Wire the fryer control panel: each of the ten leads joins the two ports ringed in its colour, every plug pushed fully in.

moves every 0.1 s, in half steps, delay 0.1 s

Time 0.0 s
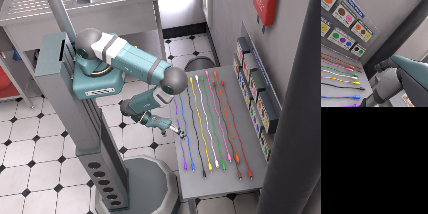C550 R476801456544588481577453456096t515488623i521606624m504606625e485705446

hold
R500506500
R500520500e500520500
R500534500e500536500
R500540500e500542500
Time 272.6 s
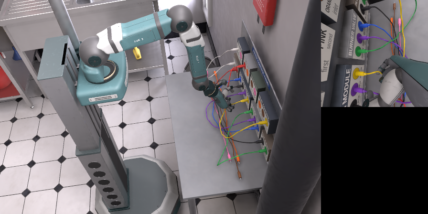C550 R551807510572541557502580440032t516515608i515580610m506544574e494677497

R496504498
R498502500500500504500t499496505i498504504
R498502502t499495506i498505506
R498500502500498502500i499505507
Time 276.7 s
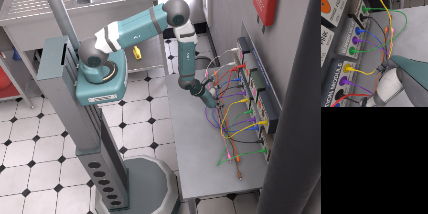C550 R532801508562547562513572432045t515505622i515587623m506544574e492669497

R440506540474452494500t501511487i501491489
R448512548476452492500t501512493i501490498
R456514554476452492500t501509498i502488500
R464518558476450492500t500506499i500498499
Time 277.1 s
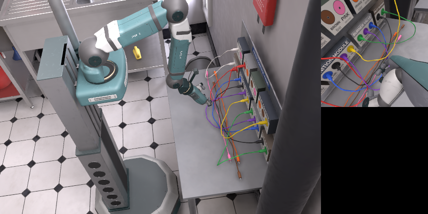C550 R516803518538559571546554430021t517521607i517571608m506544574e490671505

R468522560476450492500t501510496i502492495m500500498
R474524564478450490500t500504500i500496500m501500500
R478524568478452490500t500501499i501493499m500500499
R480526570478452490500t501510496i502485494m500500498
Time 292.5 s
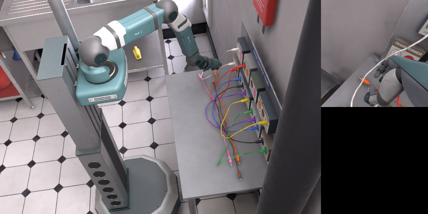C550 R531824578494593536599501516011t518528607i518565608m506543574e481693533

R522538508t500502500
R514536506t500501500i500497499
R506522502t500502500i500499500
Rt500501500i500501500
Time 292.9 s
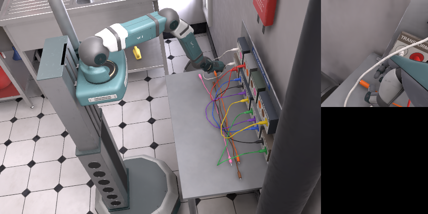C550 R536831580494593536599500515010t517529606i518563608m507543574e481704532

Ri500501500m499500500
R500500500
R500500502500500500500
Rm500501500
R500502502
R500516510502500500500
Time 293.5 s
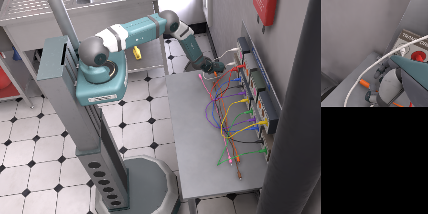C550 R536832580494593536599500515009t517530606i518564607m506543574e481705532

R500530520m500500501
R500534518
R500530512500498500500
R498524506
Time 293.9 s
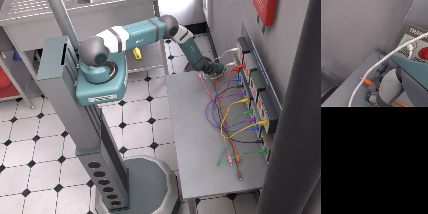C550 R537837583494593537599500515009t517530606i518564607m506544575e479711533

R500518502
R500510500
hold
Rt500505500i500495500
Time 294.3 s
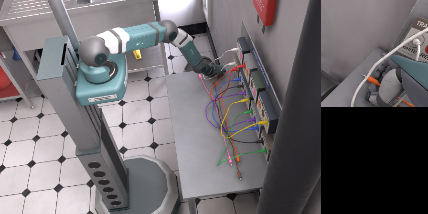C550 R537841584494593537599500516009t517530606i518564607m506544575e478716532

hold
Ri500495500
R500502500i501495500
Rt500498500i500499500m500500499
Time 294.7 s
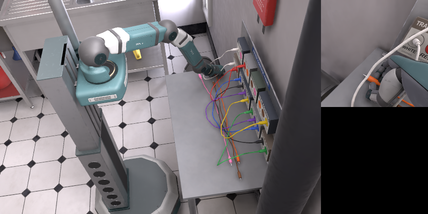C550 R537841584494593537599500516003t518534606i518560608m506544575e478716532

Rt501501498i501497498m500500498
Rt501505497i501495496m500500497
Rt501506497i501494497m500500497
Rt500504499i500496499m500500497
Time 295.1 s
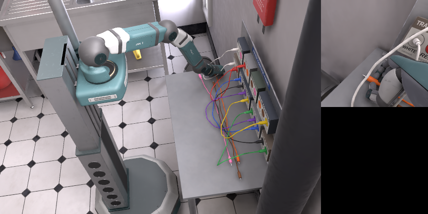C550 R537842584494593537599500516002t518534605i519558607m506544573e478716532

Rt500502500i500498500m500500497
Rm500500497
Rm500500497
Rm500500497
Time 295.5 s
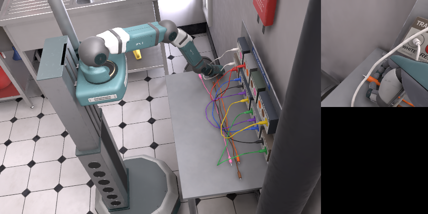C550 R537842584494593537599500516002t518534606i518558607m506544569e478716532

R500496496t500503498i501496498m500500497
R502476482500504500500t500504498m500500497
R498450468502506502500t500502499i500497499m500501498
R476436466504510506500
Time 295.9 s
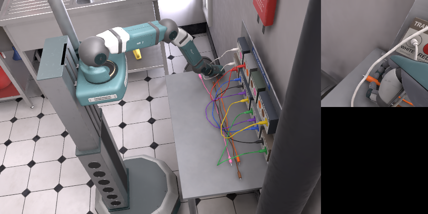C550 R537840582494593537599500515001t518534606i519558607m506544565e479713532

R448434470506512512500
R420436480506514518500t500504499i501495498
R404438487508516524500t500505498i501494497m500500499
R406434479510524528500t500506498i501493497
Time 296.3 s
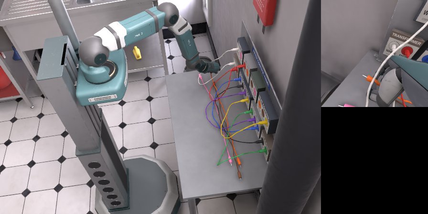C550 R524824575489590543599510505002t518534606i518557608m506545564e480688534

R418428466510532532500t501507497i501493496
R448424452508540532500t501508497i501492496
R478424442508546530500
R506428436508550528500
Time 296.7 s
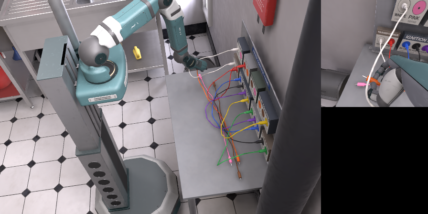C550 R509808567483583553593531481001t517535606i518557608m506545563e477668531

R526432432506550526500
R544436428504550524500
R558438424504552520500
R568438420506554518500
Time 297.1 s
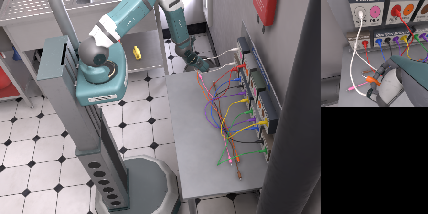C550 R514795554489578561576547454001t517535606i518557608m506545563e477656522

R572438418506554518500
R574438418504552518500
R576440418504552518500
R576446420504550516500
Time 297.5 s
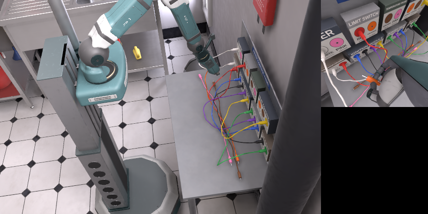C550 R530781538505575566545557432001t517535606i518557608m506545563e477646509

R576454424504546514500
R572480440504536510500
R568510458502526508500
R556532480502514504500
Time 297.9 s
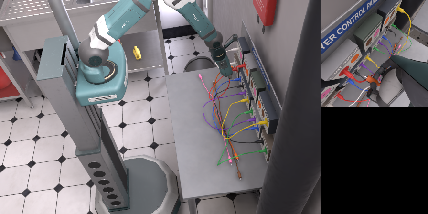C550 R546772522520574564514563424001t517535606i518557608m506545563e478644499

R538540494500506500500
R518526498
R506508498t501507497i501493497
Rt501504498i501495498
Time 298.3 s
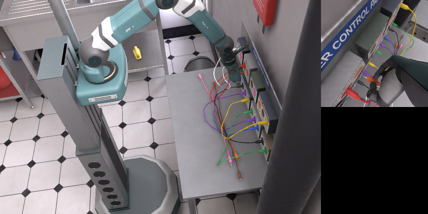C550 R555779520522574563507564423001t517535606i518557608m506545563e484653499

Ri501496498
Rt501503499m500500501
hold
hold
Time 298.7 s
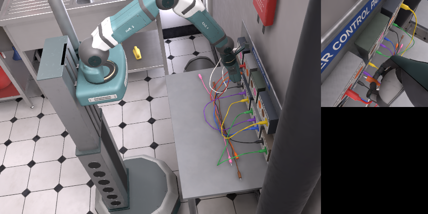C550 R555779520523574563507564423002t517534606i519557608m506545563e484653498

hold
hold
hold
R502500500500502502500
R506500500500504504500
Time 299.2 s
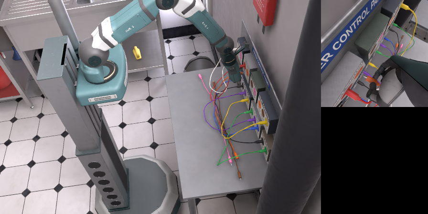C550 R555779520523574563507564423002t517534607i519557608m506545564e484653498

R510500500500504504500
R510500500500504504500
R510500500
R510498502
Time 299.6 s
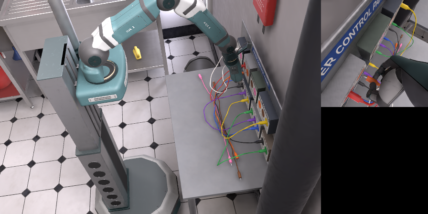C550 R557779520522574563503564423002t517534607i519557608m506545564e485654499

R508498502
R506500500
R506500500500502498500
R506500500502506496500
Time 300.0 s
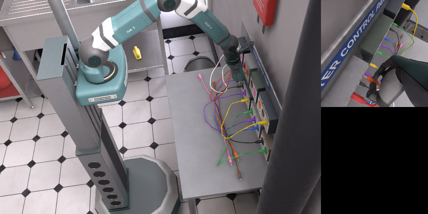C550 R559779520523574563503564423002t517534607i519557608m506545564e485655499

R504500500502504496500t501505498
Ri501495497
Rt501506497i501494497m500500499
Rt501507497i501493497
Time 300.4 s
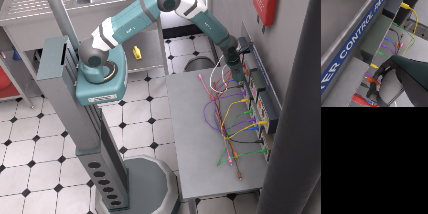C550 R559779520526573563502565424002t517534606i519557608m506545564e485655499

Rt502509495i502491495
R506498502t503517490i503484489m500500501
R510496504t504525483i505477482
R512496504t505526482i505476480
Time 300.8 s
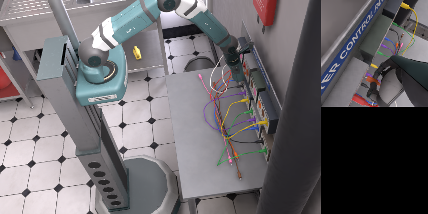C550 R559779520526573563502565424001t517535606i520557608m506545563e485655499

R514496502t505526482m500500499
R516496502
R518498502i506475480
R520496504
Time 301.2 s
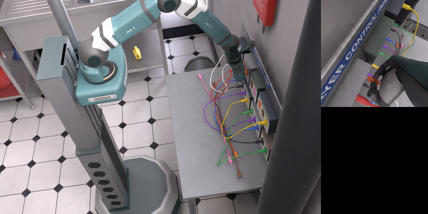C550 R561778521525574563502565424000t517536606i518557608m506545563e486656499

R520496504
R520494504
hold
hold
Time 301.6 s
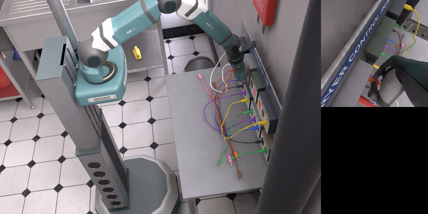C550 R562779521525574563502565424000t516537605i518557608m506545563e486657499

hold
hold
R514496502t504516490i504483489
R510498502t501503499i501496499
R504500502500498500500t500498500i500501500
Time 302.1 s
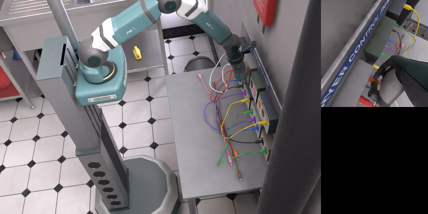C550 R562779521526573563502565424000t515537606i518557608m506545563e486657499

R500500502t500496501i500503500
R498502502t500494501i499506499m500500502
R494498498t502493502i499506499m500499506
R478484484500502502500t502497500m500500506
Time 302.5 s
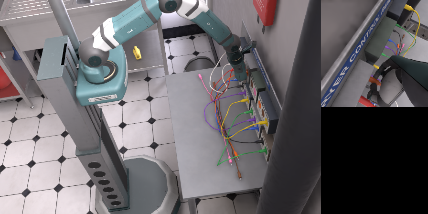C550 R562779521525574563502564424007t515531607i518562608m506545564e486656499

R458468472500502500500i500501500m500500506
R430466478498492496500t501501499i500499500m500500505
R408474496496478492500m500499504
R398492521494464488500m500500502
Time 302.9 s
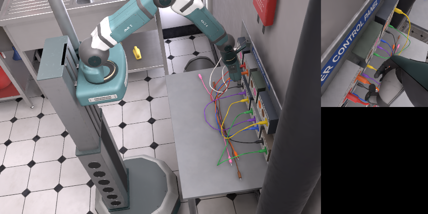C550 R550773517524574563507564423010t517529606i518565608m506544572e479644497

R400508537492454484500m500500502
R410522546492450484500
R420532552492448484500
R432542556490448482500
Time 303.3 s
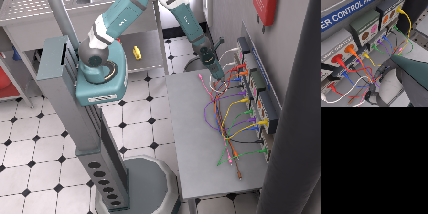C550 R529775525511575565540557428009t517530606i518564608m506543574e474640502

R442548560490448482500
R452554562492450482500
R458560564492450482500
R466566566490450480500
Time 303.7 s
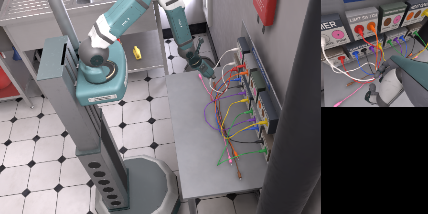C550 R517786537496579561572544447009t518530606i518564608m506543574e478649512

R472570568490450480500
R476574570490452478500
R480578572492452478500
R486584576490452476500
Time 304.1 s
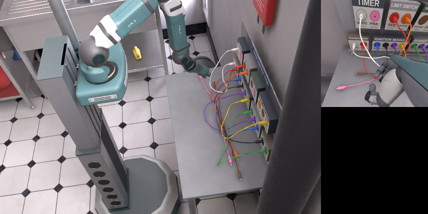C550 R511800549488584552591530472009t518530606i518564608m506543574e480661522

R490590578490452476500
R494592578492454476500
R498590576492458474500
R502578566494466478500
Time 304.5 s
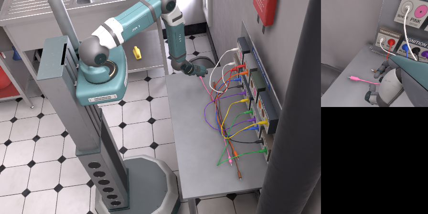C550 R509820565487590541599512505009t518530606i518564608m506543574e480683534

R504560550494474484500
R504532526498486490500
hold
hold
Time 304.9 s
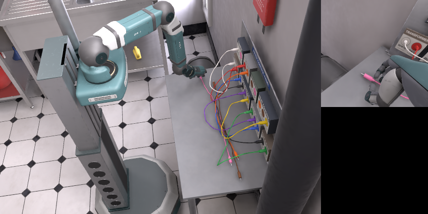C550 R509833576491594534597500525009t518530606i518564608m506543574e477698539

hold
R514508512
R526516522
R524520520
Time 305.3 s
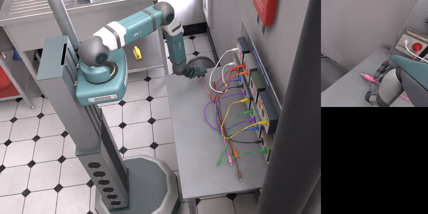C550 R511834578491593535597500525009t518530606i518564608m506543574e477701539

R518522514
R512520508
R504520502
R502518498
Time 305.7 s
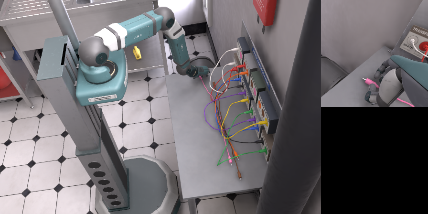C550 R514838580491593535597500525009t518530606i518564608m506543574e476705538

R500516498
R502508500500500500500
hold
hold
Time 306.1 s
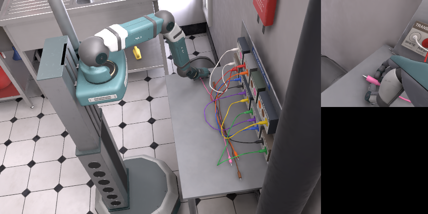C550 R515841580491593535597500525009t518530606i518564608m506543574e476708538

Rt500505500i501495500
hold
Ri501495500
Ri500495500
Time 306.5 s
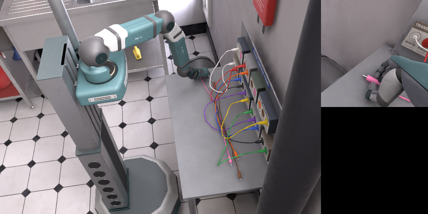C550 R515841580491593535597500525003t518534606i518560608m506543574e476708538

Rt500498500i500499500
Rt500501499i500497498m500500498
Rt501505497i501495496m500500497
Rt501506497i501494497m500500497
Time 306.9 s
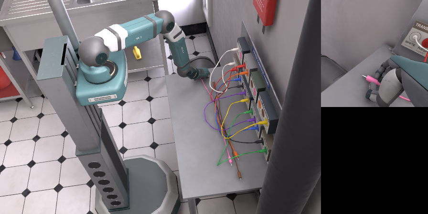C550 R515842580491593535597500525002t518534606i519558607m506544572e476708538

Rt500505498i501495499m500500497
R500500500t500502500i500498500m500500497
Rm500500497
Rm500500497
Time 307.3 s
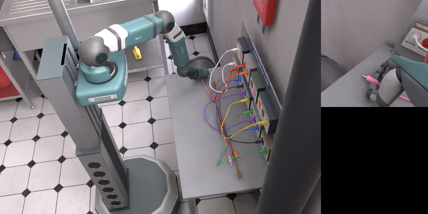C550 R515842580491593535597500525001t518534606i518557607m506544569e476708538

Rm500500497
R500496498t500503498i501496498m500500497
R500472494500502502500t500504498m500500497
R502442488502506504500t500502499i500497499m500501498
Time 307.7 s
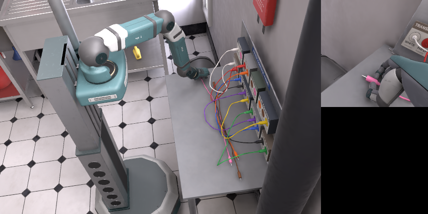C550 R515839580491593535597500524001t518534606i519557607m506544565e476705538

R504418482506516512500t500503499i500497499
R502408476508526520500
R500404474510534526500i501496498
R502404474512540530500t500504498i501495498m500500499
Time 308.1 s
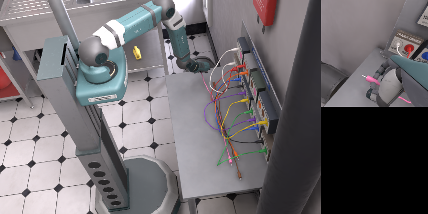C550 R515823576487591541599509510002t518534606i518558608m506545564e478691537

R504408474512544530500t501505497i501494497
R506412474512544530500t501506497
R510416472510544528500t501507497i501494497
R516418472510544526500
